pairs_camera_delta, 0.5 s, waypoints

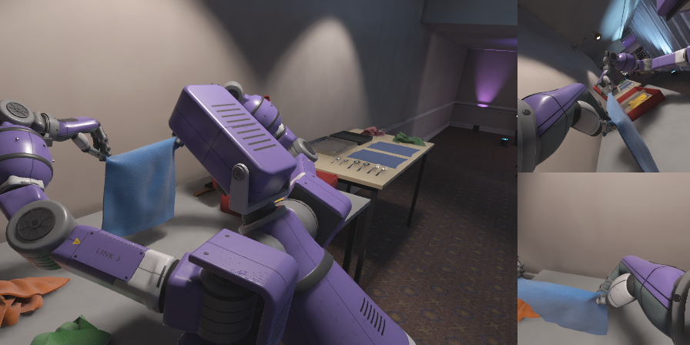R -252 -100 1121, -42 89 -19, -80 -25 55, 0, tips 16 40 125, 21 52 126, 3 47 125, -13 47 121. L -394 -48 922, 24 65 72, -49 72 -49, 0, tips 16 -40 125, 22 -53 126, 4 -49 126, -12 -47 122. Base. Camera 604, 9 -95 -31

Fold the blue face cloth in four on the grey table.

R: position x=+0 y=+0 z=+0 thumb thumb_x=+6 thumb_y=+47 thumb_z=-30 index index_x=-3 index_y=-30 index_z=-17 middle middle_x=+2 middle_y=-12 middle_z=-8 ring ring_x=+0 ring_y=+0 ring_z=+0 | L: position x=+0 y=+0 z=+0 rotation rx=-0.1 ry=+0.0 rz=+0.1 grip=+1 thumb thumb_x=+6 thumb_y=-48 thumb_z=-31 index index_x=-3 index_y=+28 index_z=-15 middle middle_x=+2 middle_y=+16 middle_z=-10 ring ring_x=+0 ring_y=+0 ring_z=+0 | base forward=+0 left=+0 turn_left=+0.0
